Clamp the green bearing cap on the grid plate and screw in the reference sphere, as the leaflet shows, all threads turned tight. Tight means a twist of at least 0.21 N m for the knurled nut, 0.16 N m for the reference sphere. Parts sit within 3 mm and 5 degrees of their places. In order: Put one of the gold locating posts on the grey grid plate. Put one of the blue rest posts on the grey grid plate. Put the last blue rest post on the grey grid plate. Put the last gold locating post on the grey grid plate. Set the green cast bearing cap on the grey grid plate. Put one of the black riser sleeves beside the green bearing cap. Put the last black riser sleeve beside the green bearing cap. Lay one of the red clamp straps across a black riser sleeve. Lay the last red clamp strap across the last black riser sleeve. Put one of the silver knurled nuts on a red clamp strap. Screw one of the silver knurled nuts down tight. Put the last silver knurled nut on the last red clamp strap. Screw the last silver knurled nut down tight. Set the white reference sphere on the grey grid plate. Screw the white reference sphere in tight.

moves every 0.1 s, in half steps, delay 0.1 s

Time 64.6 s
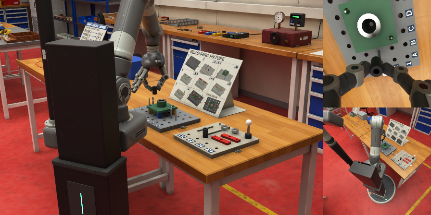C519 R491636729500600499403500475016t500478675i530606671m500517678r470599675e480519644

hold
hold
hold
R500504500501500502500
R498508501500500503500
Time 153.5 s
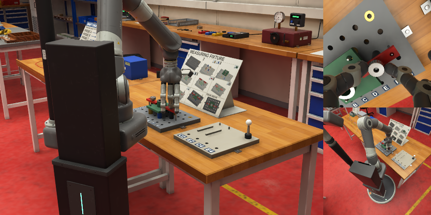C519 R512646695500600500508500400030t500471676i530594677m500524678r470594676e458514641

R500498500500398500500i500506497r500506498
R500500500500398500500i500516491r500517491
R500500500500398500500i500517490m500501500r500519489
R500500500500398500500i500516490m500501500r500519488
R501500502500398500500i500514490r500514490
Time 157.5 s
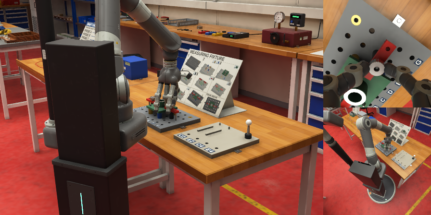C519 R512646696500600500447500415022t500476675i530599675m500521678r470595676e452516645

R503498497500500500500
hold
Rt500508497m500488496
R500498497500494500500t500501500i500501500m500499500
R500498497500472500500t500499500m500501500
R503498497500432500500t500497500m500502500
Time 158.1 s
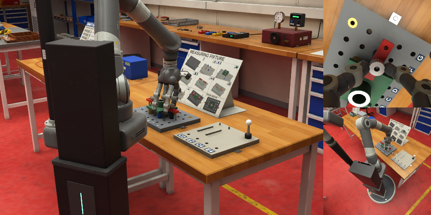C519 R512646696500600500446500416023t500475676i530597676m500522678r470595676e452516645

R503500497500406500500t500497500m500503500
R500500500500398500500t500496500i500506496m500505500r500507497
R497500500500396500500t500496500i500516490r500518490
R500500500500398500500i500519488r500520489
R502500499500398500500t500499500i500516489r500518488
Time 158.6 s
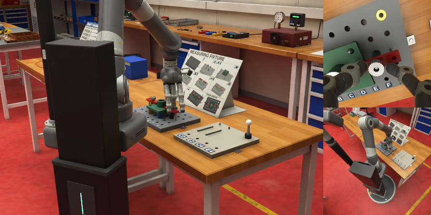C519 R512646695500600500536500407035t500469676i530608670m500528678r470606670e460514640

R501498502500398500500i500511491r500513490
R500498500500398500500t500501500r500505495
R500500500500398500500r500505496
R500500500500398500500i500503497r500505496
R501500502500400500500r500508493
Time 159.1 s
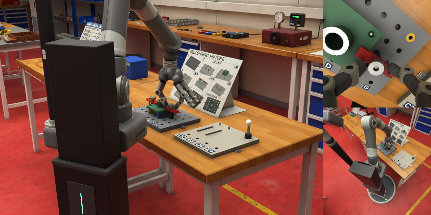C519 R512646695501600500598499479036t500469676i530618663m500528678r470619662e466512636

R501500502498400501500i500503497r500504496
R500500500498398501500
R500500500500398500500i500505496
R500500500500398500500i500506495
R498500501500398500500i500505496
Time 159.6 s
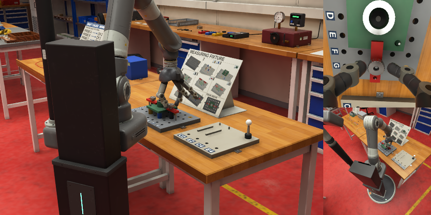C519 R513646696501600500572500570036t500469676i530617664m500528678r470624657e470512634

R498500501500398500500i500505496
R499498498500420500500i500505496
R502498499500460500500i500505496
R500500500
hold
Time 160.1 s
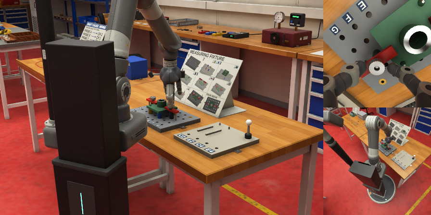C519 R512646696501600500512499599036t500469676i530624658m500528678r470624657e473512632

Ri500502498
R500500500498502501500t500508500i500502498m500492500
R500500500498506501500t500502499m500497499
R500500500500514500500t500506498i500500499m500490497r500497503
R500500500502526499500t500503499i500502498m500496499r500500501
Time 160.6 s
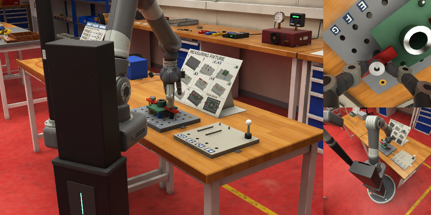C519 R512646696500600500514500599028t500473676i530623659m500524678r470624657e473512633

R502498499500548500500t500508498i500500499m500489497r500496503
R502498499500578500500t500513496i500498502m500481493r500494505
R500500500500598500500t500515496i500494505m500478492r500491507
R500500500500604500500t500514495i500493505r500494505
R500500500500604500500i500493505r500496503
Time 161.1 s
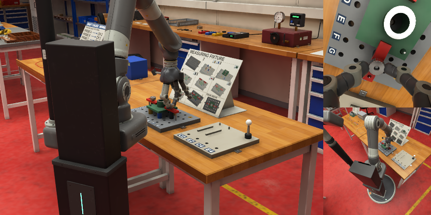C519 R512646696500600500566500575023t500475675i530617664m500521677r470614666e471512634

R500500500500604500500i500495504r500498501
R500500500502604499500i500494504r500498501
R501500502502606499500i500496502r500498501
R503498500500606500500i500499501r500495503
R503500500500606500500
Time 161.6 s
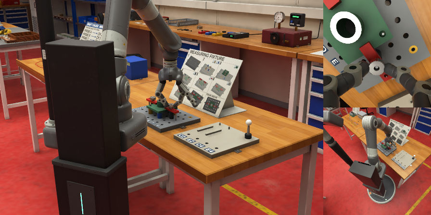C519 R512646695500600500596500473023t500475675i530603673m500521677r470608670e465513637

R503500500500604500500r500495503
R502498499500604500500
R503500500500606500500
R503500500500608500500m500481493r500498501e469508519
R502498499499608498500
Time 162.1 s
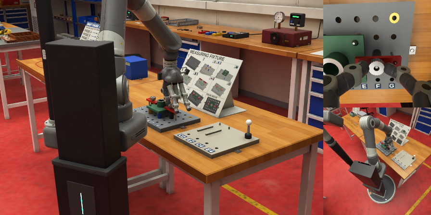C519 R512646695499600500527500404023t500474675i530606672m500521677r470603673e459514641

R502500499499610498500
R502500499500608500500t500514495r500498501
R503498497500572500500
R503500497499528498500
hold
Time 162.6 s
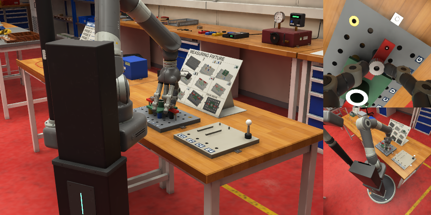C519 R512646696500600500445500416023t500475675i530606672m500521677r470600674e452516645

hold
R503498497500494500500t500512496m500483494r500499500
R503498497500484500500t500505499i500501500m500493498
R503500497500450500500t500499500m500501500r500501500
R505500496500414500500t500498500m500502500
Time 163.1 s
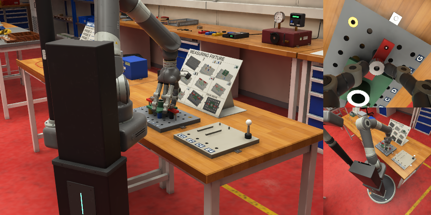C519 R512646696500600500449500414024t500474675i530606671m500522678r470599675e452516645

R505500496500398500500t500497500i500500501m500502500
R502500499500396500500t500497500m500502500
R500500500500396500500
R500500500500398500500t500499500i500506496m500503500r500507495
R500498500500398500500i500508495m500503500r500515490
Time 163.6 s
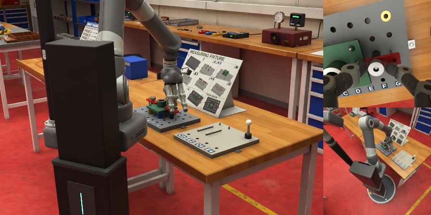C519 R512646695500600500537500407031t500470676i530606672m500525678r470601674e460514640

R500498500500398500500i500514490r500517488
R500500500500398500500t500499500i500510492m500502500r500514490
R501500502498398501500i500509493r500510492
R501500502498398501500i500508493r500506495
R501500502501400502500i500508493r500504497
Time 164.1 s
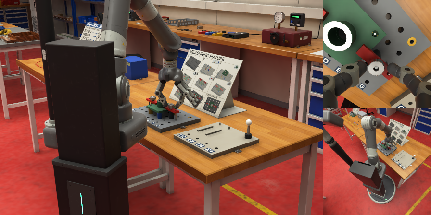C519 R512646696501600500600499490036t500469676i530618662m500528678r470622660e466512636

R500500500501398502500i500505496
R500500500500398500500i500503497
R498500501500400500500r500501499
R500500500500398500500
R500500500500398500500
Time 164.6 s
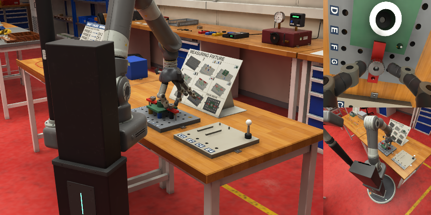C519 R512646696500600500570500571036t500469676i530624657m500529678r470623659e470512634

R500500500500406500500
R500498500500442500500
hold
hold
hold
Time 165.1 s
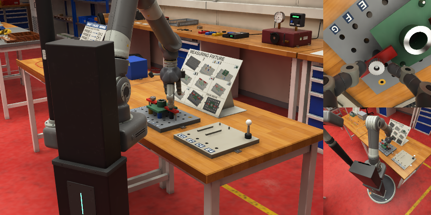C519 R512646696500600500512500599036t500469676i530625657m500529678r470623659e473512632

R500500500500504500500t500508500m500492500
R500500500500510500500t500501500m500498500
R500500500500522500500t500506498i500497503m500491497r500500499
R500500500500536500500t500500499i500501500m500495500r500502498
R500500500500564500500t500500501m500500501
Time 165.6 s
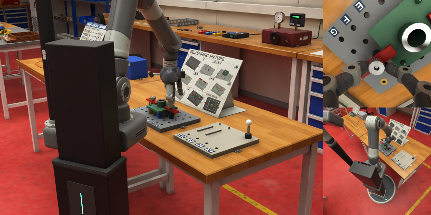C519 R512646696500600500525500597027t500473675i530624658m500523677r470621660e472512633

R500500500500592500500t500505499i500499500m500494498r500503497
R500500500500604500500t500511497i500495504m500486494r500499501
R500500497500606500500t500516495i500492507m500479492r500494504
R500500497500604500500i500493506r500493506
R500500500500604500500i500494504r500492506
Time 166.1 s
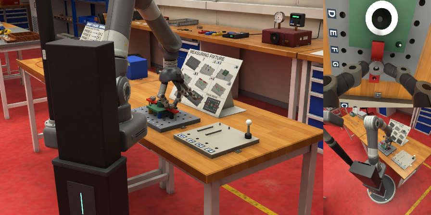C519 R512646696500600500591500541022t500475675i530616665m500520677r470616664e468512635

R500500500500606500500i500495504r500492505
R502500499500606500500i500497502r500493505
R502500499500604500500r500494504
R500498500500604500500r500494504
R500498500500604500500i500498501r500498501
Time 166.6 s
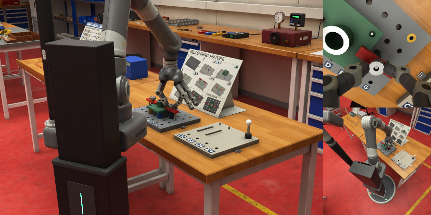C519 R512646695500600500583500444022t500475675i530608670m500520677r470606671e464513638

R500500500500604500500
R502500499500606500500i500497502r500499500
R502500499500608500500i500497502r500498501e467508520
R502500499499610498500r500496502
R500500500499610498500i500499500r500496502
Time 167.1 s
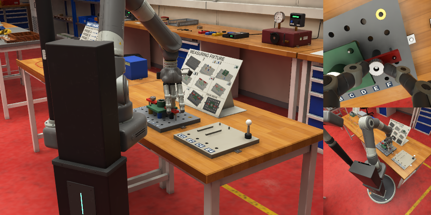C519 R512646695499600500505500400022t500475675i530605672m500520677r470603673e458514642

R502500499500590500500
R502500499500544500500i500499500r500497501
Ri500496502r500497501
R502498499500500500500
Ri500496502r500497501
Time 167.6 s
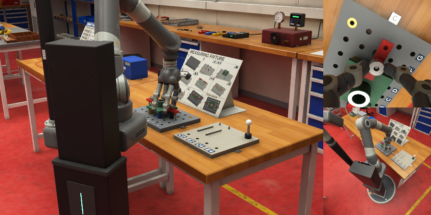C519 R512646695500600500445500416022t500475675i530601673m500520677r470597675e452516645

hold
R502500499500496500500t500508497m500489496r500499500
R502500499500494500500t500501500i500501499m500499500r500502499
R502498499500472500500t500499500i500502499m500501500
R503500497500434500500t500497500m500502500
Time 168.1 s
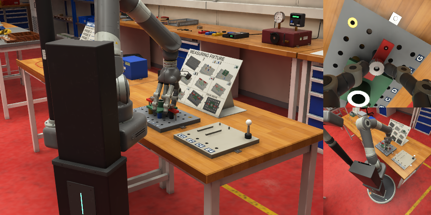C519 R512646696500600500449500414024t500474676i530599674m500522678r470596675e452516645

R503500497502406499500t500496500m500503500
R500500500502396499500m500503500
R500500500500396500500t500497500
R500500500500398500500t500499500i500503499m500502500r500504499
R500498500500400500500i500513492m500502500r500514492
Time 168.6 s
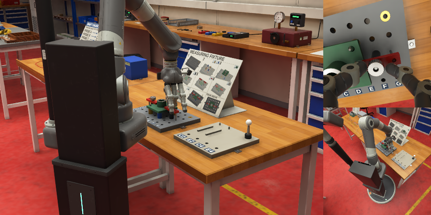C519 R512646695500600500545500411033t500470676i530602673m500526678r470598675e460514640

R500498500500400500500i500515490m500502500r500516490
R501500502500398500500i500512491m500502500r500516489
R501500502500398500500i500512491r500513491
R500500500500398500500i500509493r500510493
R500500500500398500500i500506495r500507495
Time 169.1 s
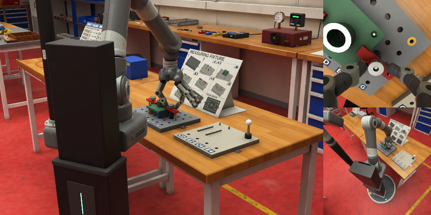C519 R513646696500600500598500478035t500470676i530621660m500528678r470620661e465513637

R500500500498398501500
R500500500498398501500i500501499
R500500500500398500500r500502498
R500500500500400500500
R498500501500400500500i500502498
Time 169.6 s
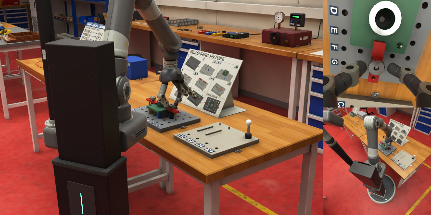C519 R512646696500600500564500577035t500470676i530623659m500528678r470623659e471512634

R498500501500398500500r500503497
R500498500500418500500
R500498500500460500500
R500500500
hold
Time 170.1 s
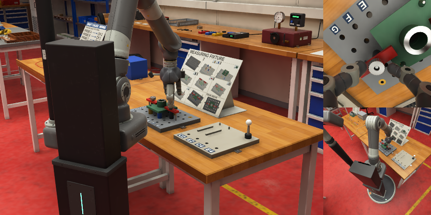C519 R512646696500600500512500599035t500470676i530623659m500528678r470622659e473512632

hold
R500500500500504500500t500508500i500502498m500493500r500502498
R500500500500510500500t500503500m500499500
R500500500500520500500t500505499i500501499m500493499r500501499
R500500500500536500500t500508497i500498502m500487496r500498501
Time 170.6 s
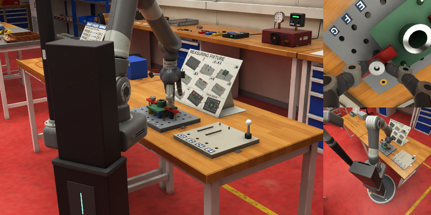C519 R512646696500600500520500598028t500473676i530622660m500525678r470621660e473512633

R500500500500566500500t500514495i500494505m500480492r500495504
R500500500500592500500i500492506m500482493r500493505
R500498500500604500500t500514495i500492506m500481493r500495504
R500498500500606500500i500494504r500497502
R500498500500604500500i500498501r500499500
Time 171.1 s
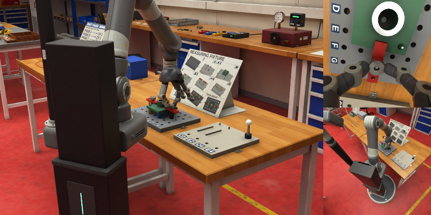C519 R512646696500600500581500558023t500475675i530609669m500521677r470609669e470512634

R502498499502604499500r500499501
R502498499502606499500i500503498r500496502
R502498499500606500500r500494503
R502500499500606500500
R502498499500604500500i500503498r500495503
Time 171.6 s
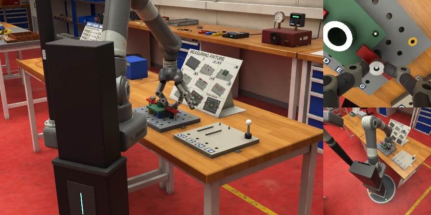C519 R512646695500600500588500452022t500475675i530605672m500521677r470603672e465513637

R502498499500604500500r500494503
R502498499500604500500
R502498499500606500500
R502498499500608500500r500497501
R502498499500610500500
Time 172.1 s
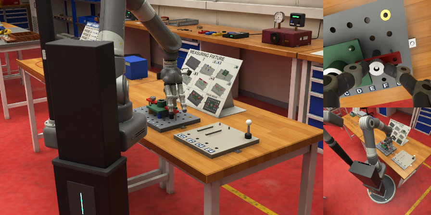C519 R512646695499600500515500401022t500475675i530605672m500521677r470597675e460514640

R502498499499612498500e463512524
R502498499499590498500
R502498499500544500500
hold
hold
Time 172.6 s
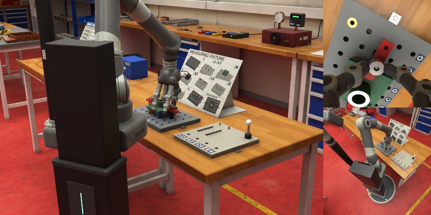C519 R512646696500600500445500416023t500475675i530605672m500521677r470595676e453516645

hold
R503498497500496500500t500508498i500502499m500490497
R503498497500486500500t500501500i500501500m500499500
R503498497500450497500t500499500m500501500
R503500497502414499500t500498500m500502500
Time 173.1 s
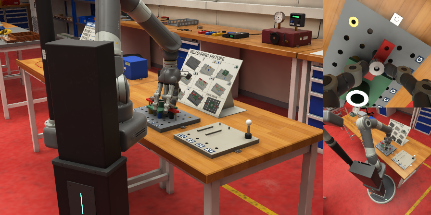C519 R512646696500600500460500408026t500474676i530605672m500523678r470595676e454515644

R500500497500398500500t500496499m500503499
R500500500500396500500
R500500500500398500500i500502499r500502499
R500500500500398500500t500499500i500509494m500502500r500512494
R500498500500398500500i500508495m500502501r500519489
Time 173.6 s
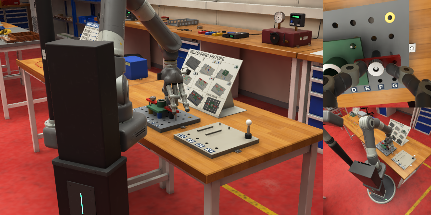C519 R512646695500600500546500411032t500470675i530606672m500526677r470596676e460514640

R500498500500398500500t500499501i500512491m500502501r500519488
R501500502500398500500i500511491m500502501r500516489
R501500502500398500500i500510491r500511491
R500500500498398501500i500507494r500507494
R500500500498398501500
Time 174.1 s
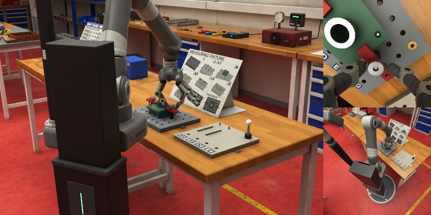C519 R513646696500600500600500490036t500469676i530621660m500528678r470621660e466512636

R498500501500398500500r500503497
R500500500500398500500
R500500500500400500500r500503497
R500500500500400500500r500503497
R500500500500398500500r500503497
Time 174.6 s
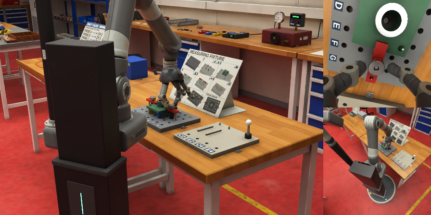C519 R512646696500600500555500584036t500469676i530625657m500528678r470619662e471512633

R498498501500406500500r500503497
R500498500500442500500r500503497
hold
hold
hold
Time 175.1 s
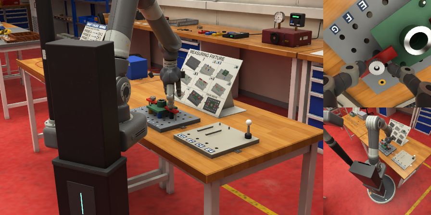C519 R512646696500600500512500599036t500469676i530625657m500528678r470616665e473512632

R500500500500504500500t500508500m500492500r500509492
R500500500500510500500t500512500m500488500
R500500500500522500500t500501500m500498500
R500500500500536500500t500504498i500498501m500493497r500504496
R500502500500564500500t500509496i500495505m500484493r500499500
